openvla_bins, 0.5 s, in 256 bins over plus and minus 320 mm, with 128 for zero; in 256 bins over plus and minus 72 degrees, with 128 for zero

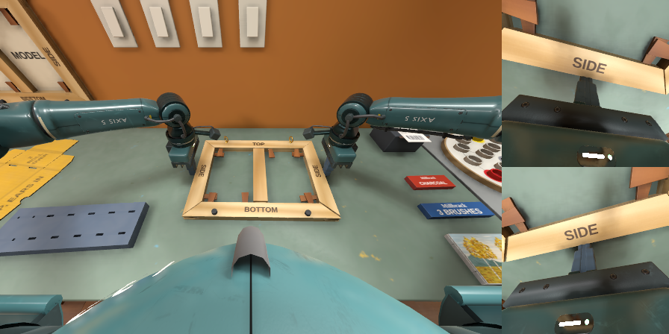R 240 15 531, 2 69 73, 3 -73 69, 0. L -184 13 532, -4 68 73, 0 73 -68, 0. Base. Head 0 47. Camera 1218, 0 -68 -73

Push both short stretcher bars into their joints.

133 124 122 128 128 128 0 122 123 123 128 128 128 0 128 128 128 128 128
